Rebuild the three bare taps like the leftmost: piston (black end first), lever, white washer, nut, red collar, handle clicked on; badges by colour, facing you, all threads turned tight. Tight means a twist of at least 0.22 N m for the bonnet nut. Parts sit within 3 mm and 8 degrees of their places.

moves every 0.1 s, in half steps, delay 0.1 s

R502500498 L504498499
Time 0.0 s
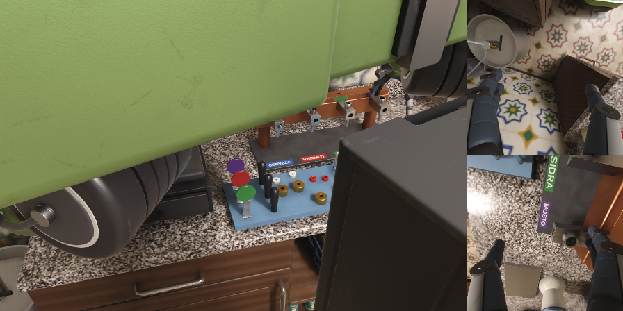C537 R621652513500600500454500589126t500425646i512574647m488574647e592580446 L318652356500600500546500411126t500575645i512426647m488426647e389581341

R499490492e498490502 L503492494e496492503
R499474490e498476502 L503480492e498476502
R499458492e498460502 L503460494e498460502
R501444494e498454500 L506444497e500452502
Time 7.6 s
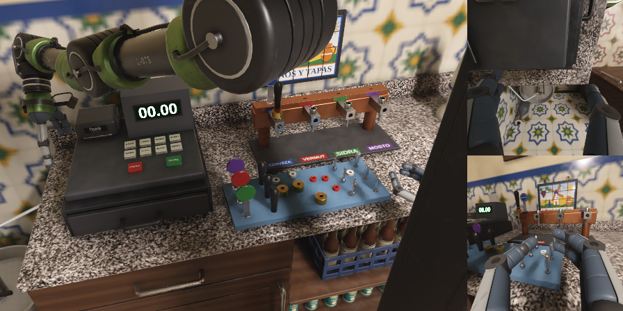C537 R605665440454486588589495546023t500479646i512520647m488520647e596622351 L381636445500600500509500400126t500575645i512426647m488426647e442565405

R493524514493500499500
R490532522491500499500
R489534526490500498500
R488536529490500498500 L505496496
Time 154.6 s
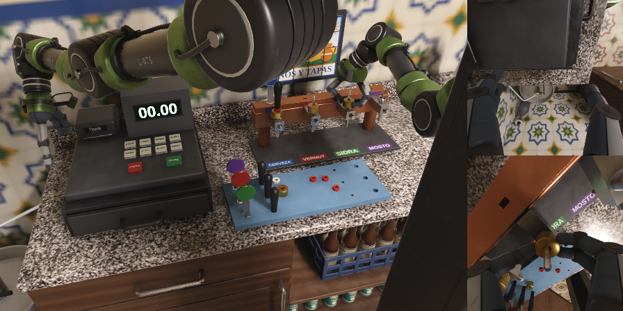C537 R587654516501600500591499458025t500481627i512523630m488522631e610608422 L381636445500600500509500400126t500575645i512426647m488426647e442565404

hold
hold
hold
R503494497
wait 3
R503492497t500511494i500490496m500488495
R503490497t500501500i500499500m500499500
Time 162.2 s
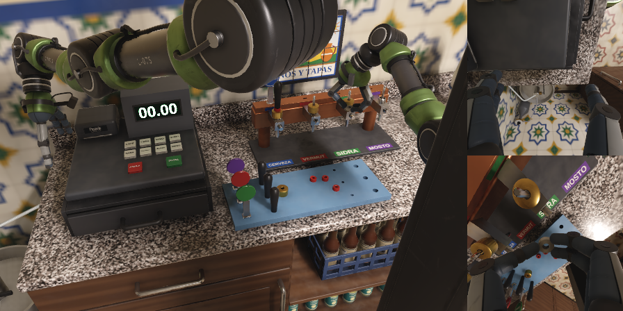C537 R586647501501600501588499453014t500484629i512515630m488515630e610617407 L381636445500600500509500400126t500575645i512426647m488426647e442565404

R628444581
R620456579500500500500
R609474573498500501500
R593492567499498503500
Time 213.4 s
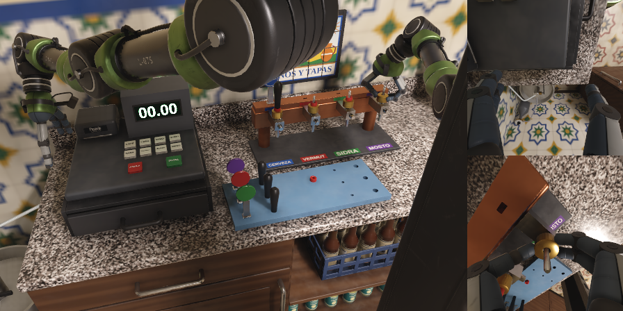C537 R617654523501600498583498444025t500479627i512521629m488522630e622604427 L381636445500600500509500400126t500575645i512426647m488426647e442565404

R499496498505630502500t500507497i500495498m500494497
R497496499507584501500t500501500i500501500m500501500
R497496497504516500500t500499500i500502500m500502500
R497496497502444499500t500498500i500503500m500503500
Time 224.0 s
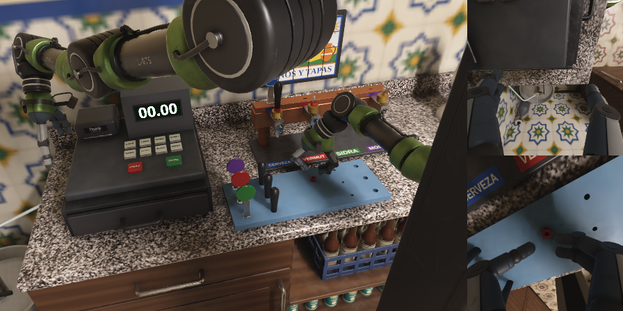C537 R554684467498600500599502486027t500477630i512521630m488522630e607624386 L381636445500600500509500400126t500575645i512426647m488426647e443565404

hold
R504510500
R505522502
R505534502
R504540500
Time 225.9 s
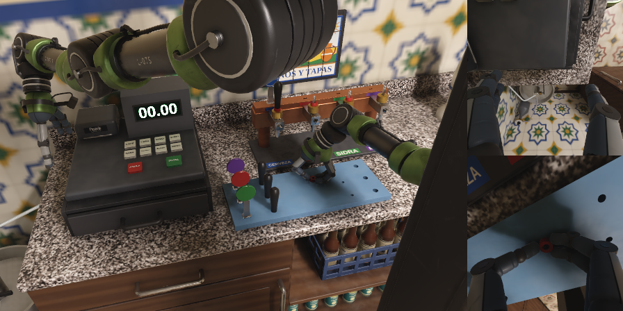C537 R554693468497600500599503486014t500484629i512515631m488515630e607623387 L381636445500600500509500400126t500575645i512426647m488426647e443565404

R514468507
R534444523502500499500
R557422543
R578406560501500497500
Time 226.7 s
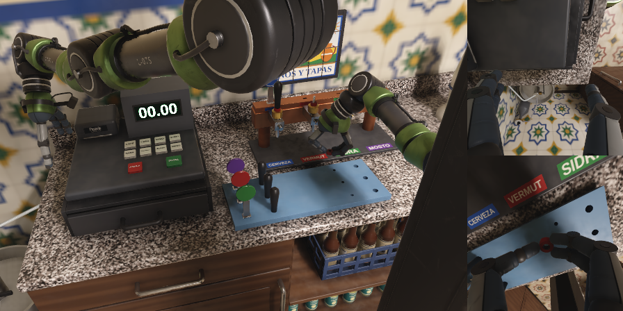C537 R569673480499600501599501486014t500484629i512515631m488515630e609622393 L381636445500600500509500400126t500575645i512426647m488426647e443565404

R606396581502502495500
R606400581
R608404585
R609408588501500497500
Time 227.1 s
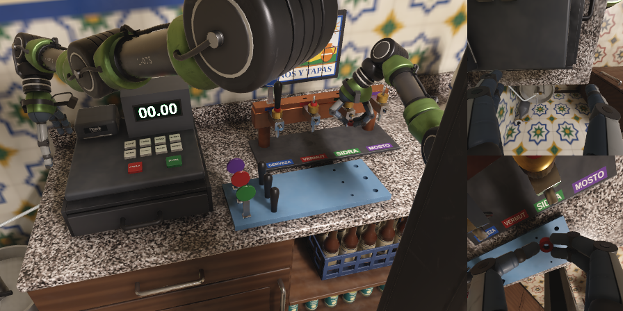C537 R586656494501600503599499485014t500484629i512515631m488515630e611618405 L381636445500600500509500400126t500575645i512426647m488426647e442565404

R612416594502500499500
R613426598501500502500
R608446595498498505500
R596472588494498507500
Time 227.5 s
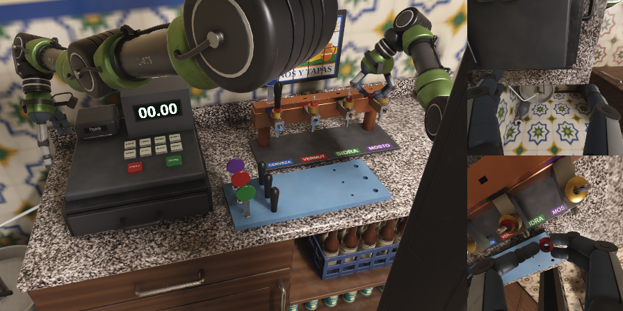C537 R603642509501600503599499485014t500484629i512515631m488515630e617609421 L381636445500600500509500400126t500575645i512426647m488426647e442565404

R572490567494498507500
R541498539
hold
R505498502
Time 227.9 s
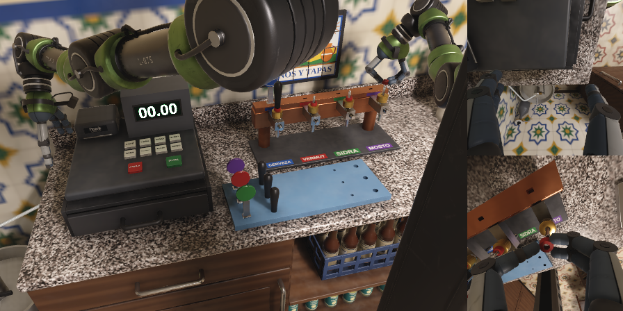C537 R616639522498600500599502486014t500484629i512515631m488515630e624598434 L381636445500600500509500400126t500575645i512426647m488426647e442565404

hold
hold
R501502497504500500500
R498506496506500499500
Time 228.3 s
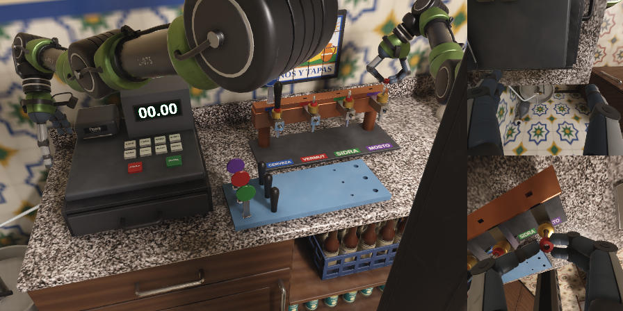C537 R617639522498600500599502486014t500484629i512515631m488515630e624597435 L381636445500600500509500400126t500575645i512426647m488426647e442565404

R498510496506500499500
R498514496
R501518497
R501526497
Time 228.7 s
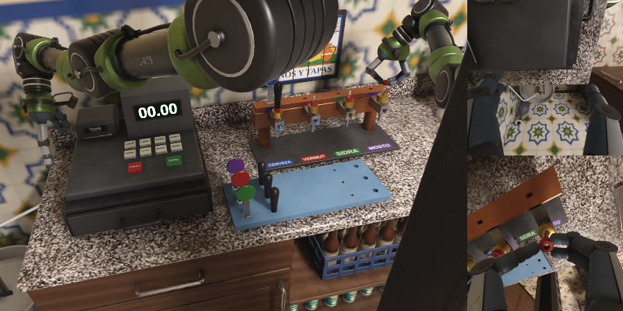C537 R616640522498600503599503487014t500484629i512515631m488515630e624599433 L381636445500600500509500400126t500575645i512426647m488426647e442565404

R501532497
R501536497
R501534497
R503528497
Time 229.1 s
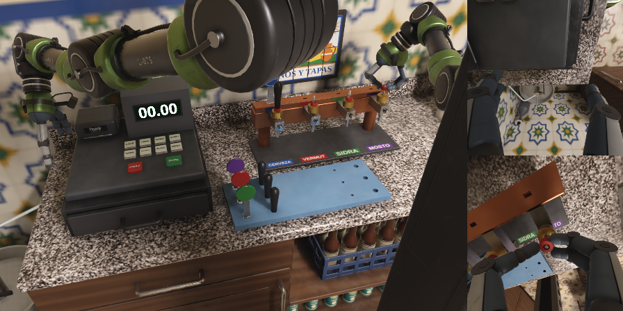C537 R616645523498600503599503486014t500484629i512515631m488515630e624599433 L381636445500600500509500400126t500575645i512426647m488426647e442565404

R503520497
R503512497
R501506497
hold
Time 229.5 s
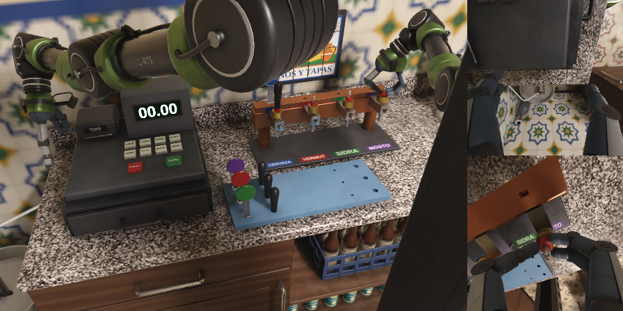C537 R616649522498600503599503487014t500484629i512515631m488515630e624600432 L381636445500600500509500400126t500575645i512426647m488426647e442565404

hold
hold
Rm500499500
R502496499t500501500i500499500
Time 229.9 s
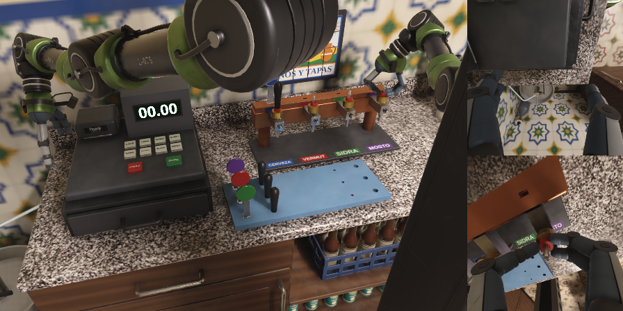C537 R616650522498600503599503487014t500484629i512515631m488515630e624600432 L381636445500600500509500400126t500575645i512426647m488426647e442565404

R502494499t500499500i500501500m500501500
R501490497t500498500i500502500m500502500
R503480497t500496500i500504500m500504500
R503470497t500495500i500505500m500505500
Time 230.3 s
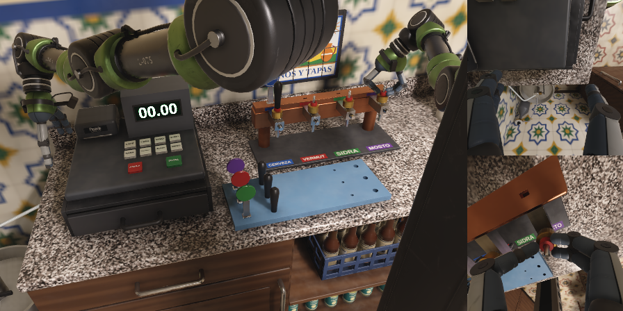C537 R616649523498600503599503487016t500483629i512516631m488516631e624600432 L381636445500600500509500400126t500575645i512426647m488426647e442565404

R503462497i500505500m500505500
R501460497t500497500
R501470497
hold
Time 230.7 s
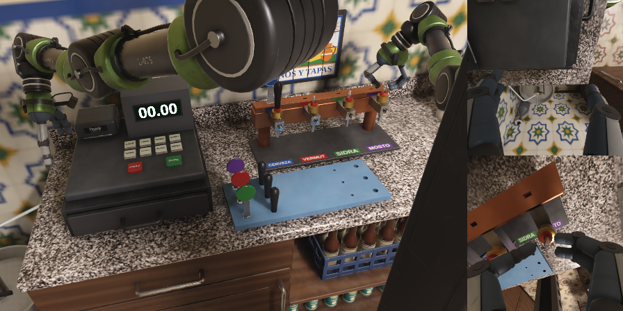C537 R616643522498600503599503487026t500478629i512521631m488521631e624599433 L381636445500600500509500400126t500575645i512426647m488426647e442565404

hold
hold
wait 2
Rt500493507i500506506m500506506
Rt500477516i500522515m500522515
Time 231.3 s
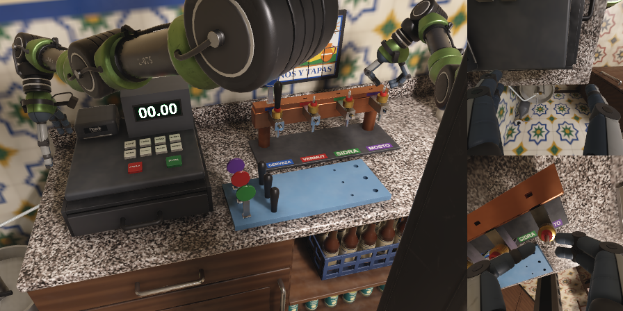C537 R616642522498600503599503487027t500478630i512522631m488521631e624599433 L381636445500600500509500400126t500575645i512426647m488426647e442565404

Rt500459516i500540516m500541516
Rt500458509i500545509m500545509
Rt500472503m500532502
Rt500484498i500516498m500516498
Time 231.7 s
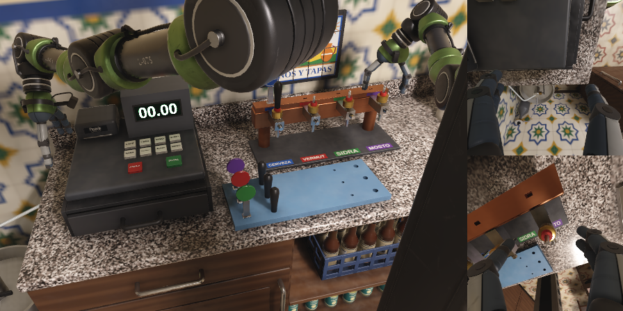C537 R616642522498600503599503487111t500436647i512564648m488564648e624599433 L381636445500600500509500400126t500575645i512426647m488426647e442565404

Rt500493499m500506499
hold
R502498495t500503500i500496500m500495500
R498496486t500512500i500488500m500487500
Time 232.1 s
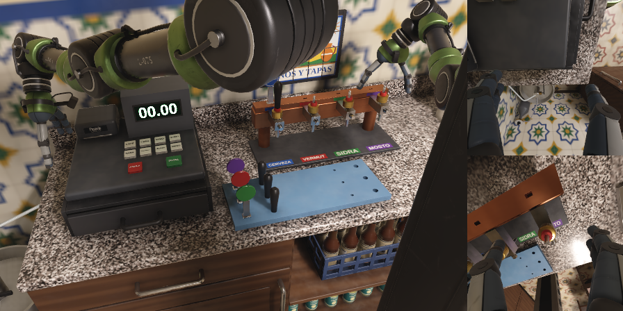C537 R616642522498600503599503487126t500425646i512573647m488574646e624599433 L381636445500600500509500400126t500575645i512426647m488426647e442565404

R495496472i500488500
R488498457499498503500t500510500i500489500m500489500
R481498445t500511500i500489500m500489500
R473500436498498501500t500511500i500489500m500488500
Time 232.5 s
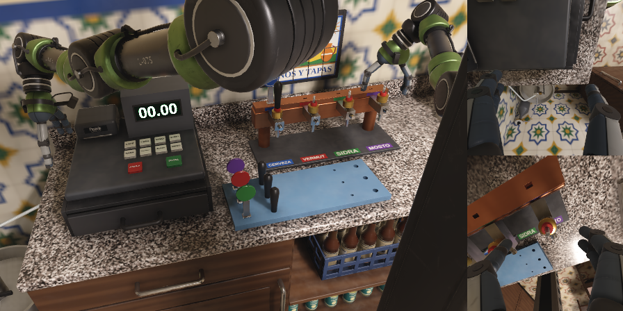C537 R615642518497600503599503487104t500438646i512559647m488559647e623602430 L381636445500600500509500400126t500575645i512426647m488426647e442565404

R464500431t500510500i500489500m500489500
R456502427t500510500i500489500m500489500
R447506427t500511500i500489500m500488500
R438510426497500499500t500511500i500488500m500488500
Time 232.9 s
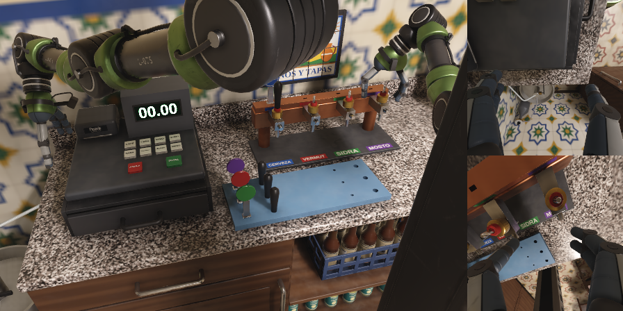C537 R609642507498600503599503488078t500451646i512546647m488546647e620609421 L381636445500600500509500400126t500575645i512426647m488426647e442565404

R432512427t500511500i500488500m500488500
R426512427497500499500t500511500i500488500m500488500
R423514426497502499500t500512500i500488500m500489500
R419516426497502499500t500507500i500495500m500495500
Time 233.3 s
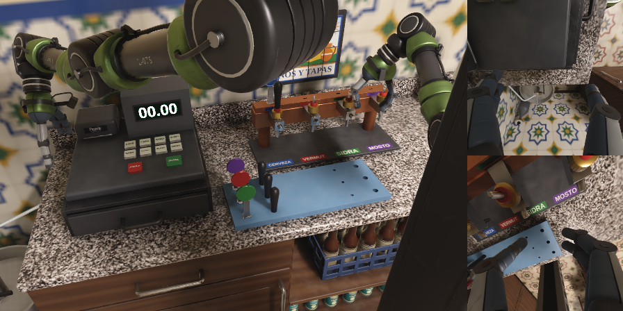C537 R597644495498600502599502488051t500464646i512532647m488532647e616615411 L381636445500600500509500400126t500575645i512426647m488426647e442565404

R416518425497502499500t500506500i500495500m500496500
R414518426497502499500t500505499i500496499m500496499
R412520426497502497500t500512497i500491498m500491498
R410520427499504498500t500502500i500499500m500499500
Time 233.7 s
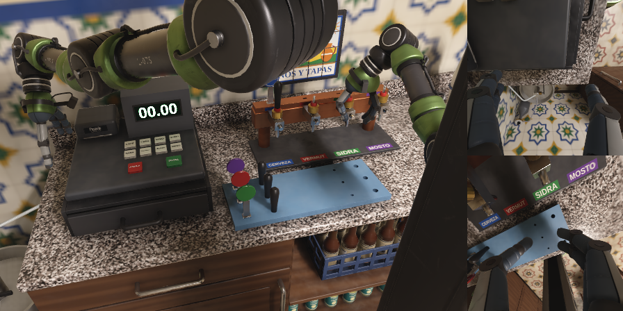C537 R583647483500600500599500486037t500472646i512526647m488526646e611620401 L381636445500600500509500400126t500575645i512426647m488426647e442565404

R410520427499504498500
R410520427
R411520429497502499500
R411520429497502499500t500499500
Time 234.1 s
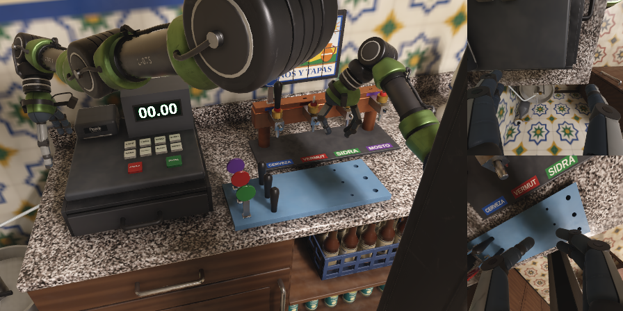C537 R567651472501600500599499484034t500474646i512525647m488525647e608622392 L381636445500600500509500400126t500575645i512426647m488426647e442565404

R411522429499504498500
R414522430
R414520430500504500500
R415518432
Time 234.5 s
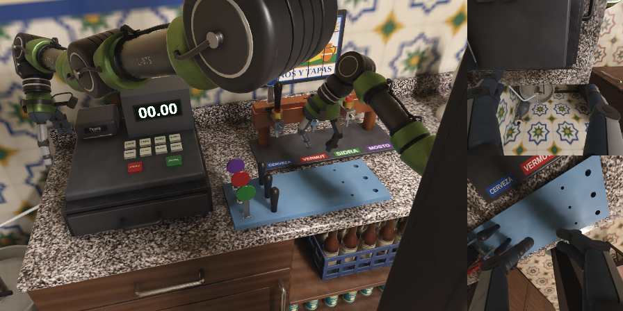C537 R552654461503600499598497482035t500473646i512525647m488526647e607624385 L381636445500600500509500400126t500575645i512426647m488426647e443565404

R417520433499502498500
R421520436499502498500
R424518439
R427516442500504500500
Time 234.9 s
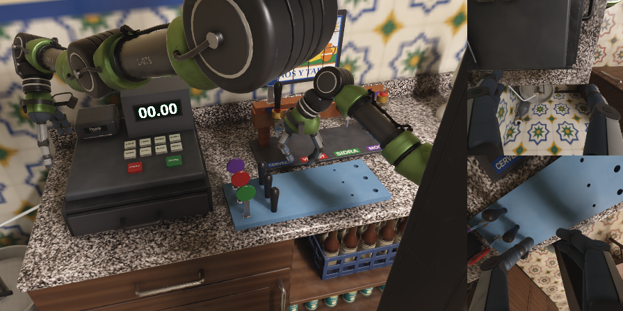C537 R539658450504600498598496481035t500473646i512525647m488526647e605624381 L381636445500600500509500400126t500575645i512426647m488426647e443565404

R431516445
R437514449500504500500
R444512454
R455510460500502500500
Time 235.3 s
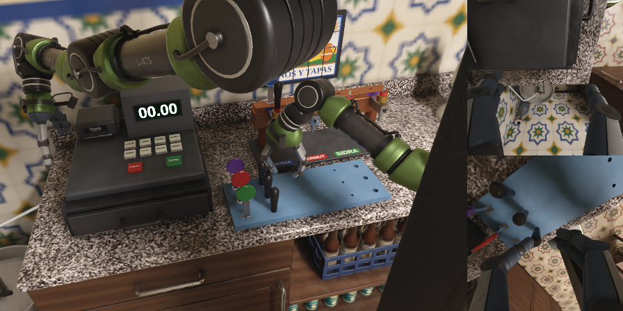C537 R528660442505600499598495479035t500473646i512525647m488526647e603624380 L381636445500600500509500400126t500575645i512426647m488426647e443565404

R464510467
R478506479
hold
R498500494
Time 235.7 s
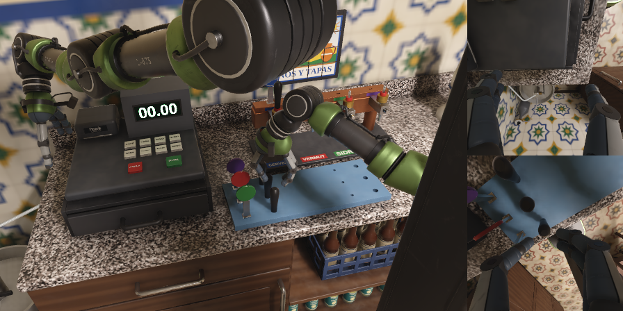C537 R521662437505600499598495479035t500473646i512525647m488526647e601624380 L381636445500600500509500400126t500575645i512426647m488426647e443565404

R501498497500502500500
hold
hold
hold
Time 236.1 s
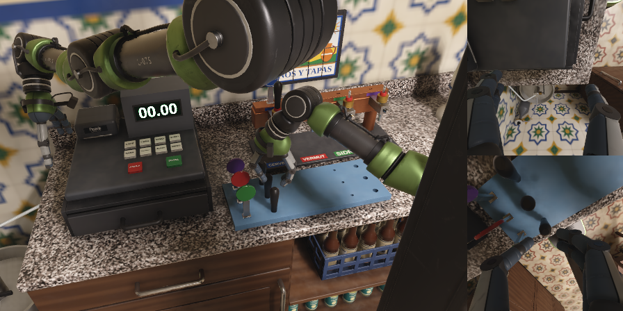C537 R521662436505600498597495478035t500473646i512525647m488526647e601624380 L381636445500600500509500400126t500575645i512426647m488426647e443565404

R504512498
R506526499
R506540499
R504546498
R504544498
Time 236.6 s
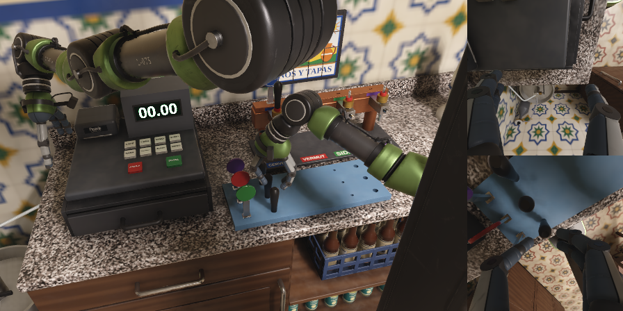C537 R521665436505600498597494478035t500473646i512525647m488526647e601624379 L381636445500600500509500400126t500575645i512426647m488426647e443565404

R502536499t500505500i500496500m500496500
R504524498t500506500i500495500m500495500
Ri500495500m500495500
Rt500506500i500495500m500495500
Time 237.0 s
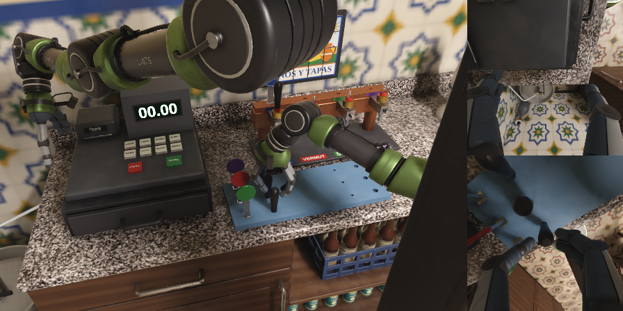C537 R521672437505600498597494478030t500477646i512523647m488523647e602624379 L381636445500600500509500400126t500575645i512426647m488426647e443565404

Rt500506500i500495500m500495500
R502500499t500506500i500495500m500495500
Rt500501500i500499500m500495500
Rt500505498i500496499m500497499
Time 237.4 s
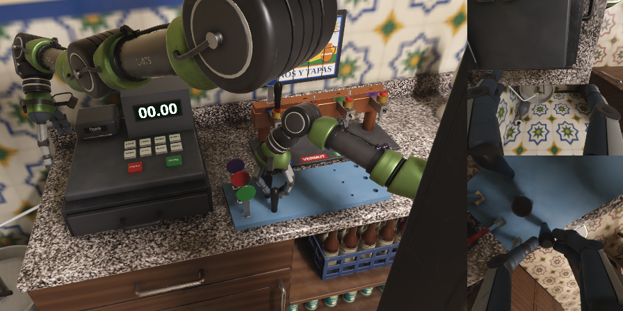C537 R521673437505600498597495478020t500482646i512519647m488518647e602624379 L381636445500600500509500400126t500575645i512426647m488426647e443565404

Rt500513495i500490497m500492497
Rt500517492i500487495m500489495
R501496497t500516493
R501490497i500487495m500489496
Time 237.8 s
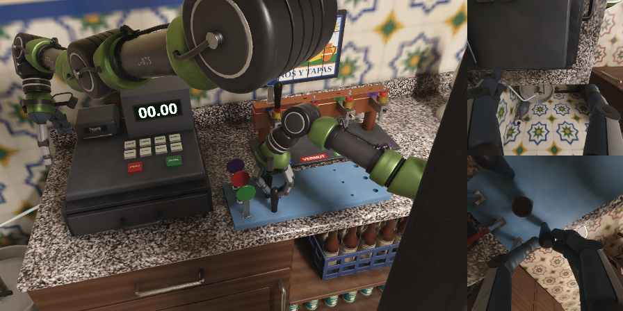C537 R521673437505600498597495478017t500484645i512518647m488517646e602624379 L381636445500600500509500400126t500575645i512426647m488426647e443565404

R503480497i500486495
R504466498
R504450498
R508432509
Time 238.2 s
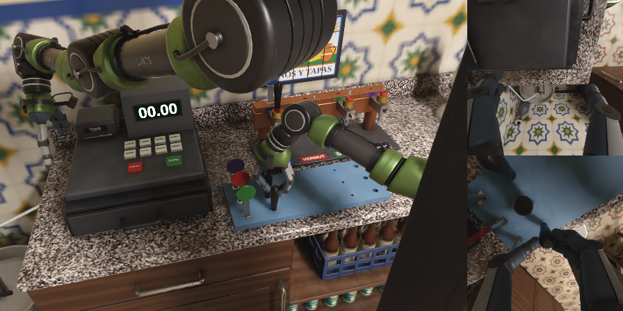C537 R521670436505600498597495478016t500484645i512518647m488517646e602624379 L381636445500600500509500400126t500575645i512426647m488426647e443565404

R521422528
R536414554499500498500
R550412577
R558410595497500499500
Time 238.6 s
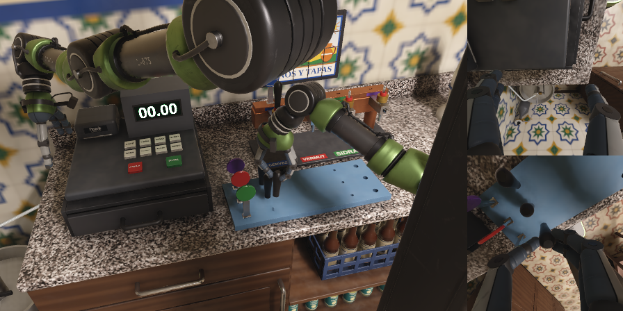C537 R523659440505600498597495478016t500484645i512518647m488517646e601623381 L381636445500600500509500400126t500575645i512426647m488426647e443565404

R563412608
R565412618
R566414626
R567418628
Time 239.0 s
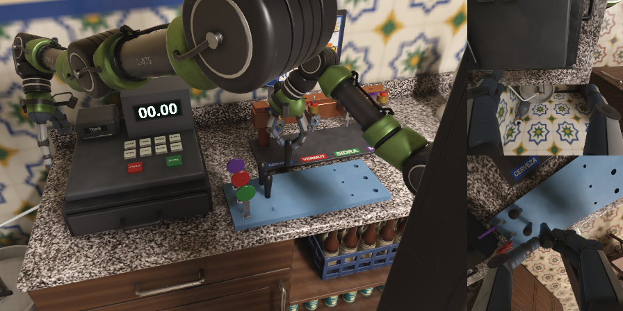C537 R533644457505600497597494478016t500484645i512518647m488517646e597621392 L381636445500600500509500400126t500575645i512426647m488426647e443565404

R568422630
R568426630
R569430632
R565434629503500501500
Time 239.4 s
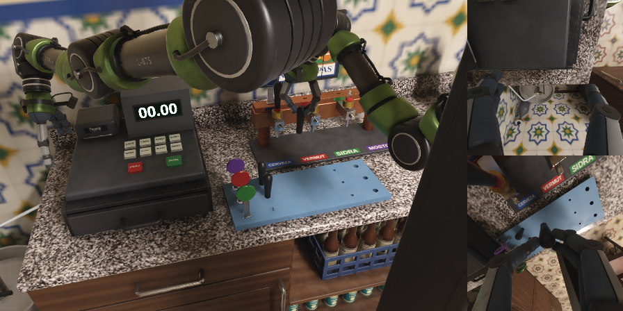C537 R543632479505600497597494478016t500484645i512518647m488517646e594614408 L381636445500600500509500400126t500575645i512426647m488426647e443565404

R564442625t500514495m500488496
R558452612
R550464598504500500500
R539476572t500515494i500485494
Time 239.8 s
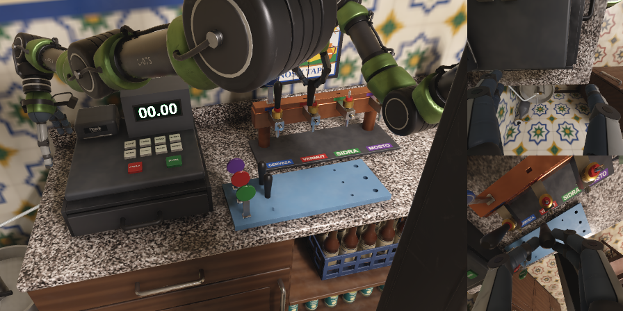C537 R553622500505600497597495478016t500484645i512518647m488517646e595604424 L381636445500600500509500400126t500575645i512426647m488426647e443565404

hold
R511494517
hold
R504498498
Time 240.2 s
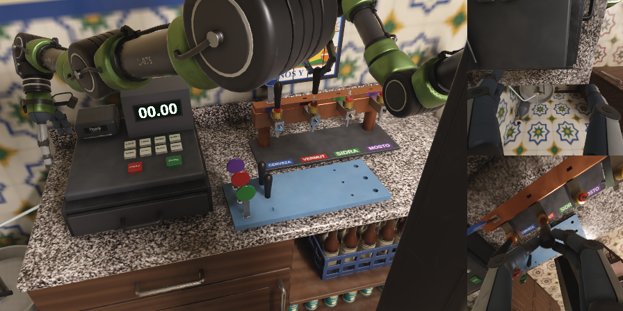C537 R558619509505600499597495478016t500484645i512518647m488517646e596599431 L381636445500600500509500400126t500575645i512426647m488426647e443566404

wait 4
R504498498
hold
hold
R502500499499500498500t500521490i500481492m500483493
R499502498t500522490i500480492m500482493
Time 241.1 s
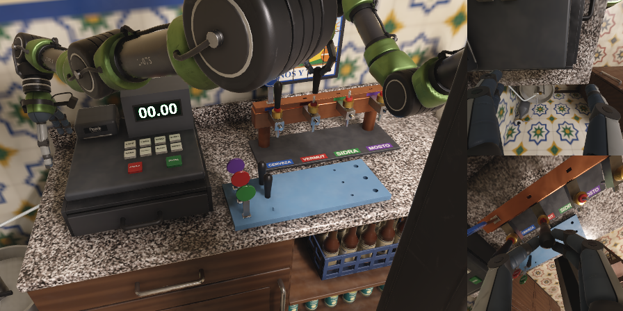C537 R558619510505600499597495478016t500484645i512518647m488517646e596599431 L381636445500600500509500400126t500575645i512426647m488426647e443565404

R499508498498500496500
R499512498
R502518499
R503522497
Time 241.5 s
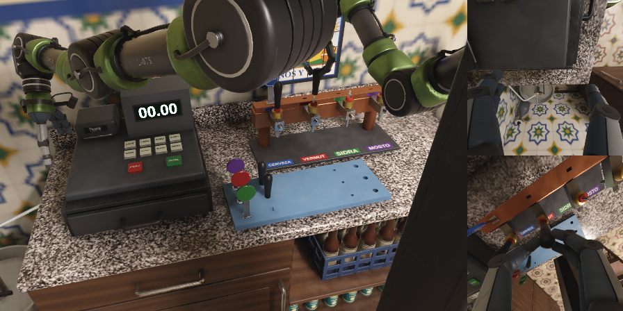C537 R557621510507600498597493478015t500485645i512518646m488516646e595599431 L381636445500600500509500400126t500575645i512426647m488426647e443565404

R503526497
R503526497
R504524498
R504522498
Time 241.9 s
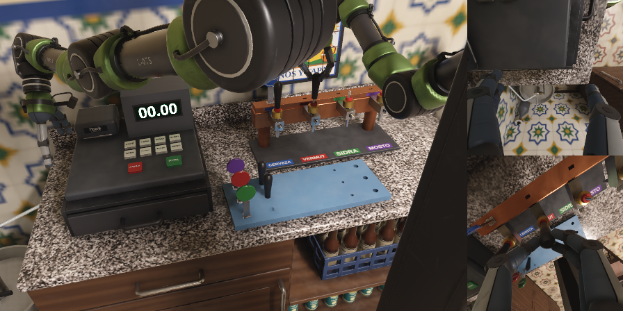C537 R557625510507600498597493478015t500485645i512518646m488516646e595600430 L381636445500600500509500400126t500575645i512426647m488426647e443565404

R504520498
R503518497
R503522497t500524488i500477490m500480491
R503526497500500500500t500527486i500475488m500478490
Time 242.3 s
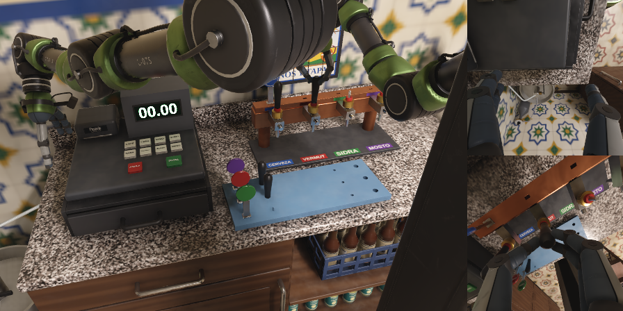C537 R557627510507600499597493478015t500485645i512518646m488516646e596600429 L381636445500600500509500400126t500575645i512426647m488426647e443565404

R504528498t500528485i500474488m500477490
Rt500529483i500476489
Rt500529484
hold
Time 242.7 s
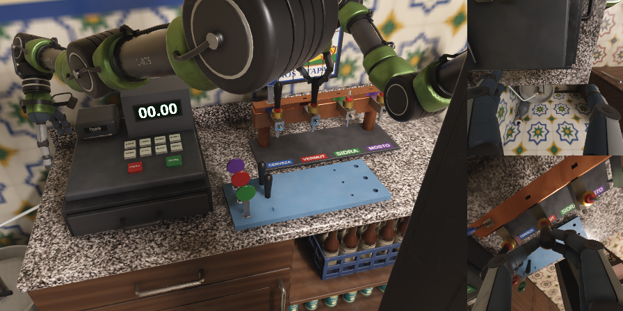C537 R557628510507600500597493478014t500486644i512518646m488516646e596600429 L381636445500600500509500400126t500575645i512426647m488426647e443565404

hold
R505512496
R505504496
R506496498
R506488498
